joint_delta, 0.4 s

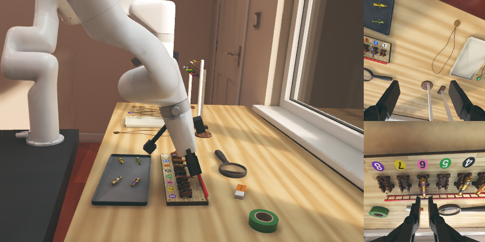R joints 71 17 -39 135 -9 17 -130, 501 -90 64, 34 -4 -94, 14 99 1, 15. L joints 92 -42 -69 127 -40 75 -127, 467 274 211, 0 0 -100, -21 98 0, 89. Camera 293 -813 392, 22 94 -27, 98 -21 5

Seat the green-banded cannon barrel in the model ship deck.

R573512454456496602687500
